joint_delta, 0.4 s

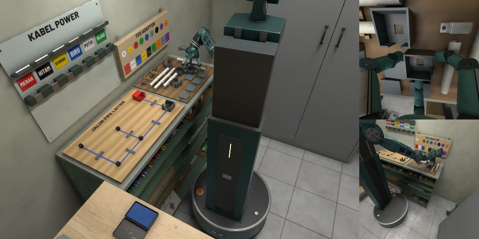R joints -44 55 47 50 -107 92, 403 450 889, -12 8 -99, 81 -57 -14, 67, tips 0 -42 152, 37 21 152, -36 21 153. Torso joints 614. Base. Camera -949 -163 1823, 64 35 -68, 42 -90 -6

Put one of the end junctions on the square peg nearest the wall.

R500500500500500500477t500517496i479488493m520488494 B500500500
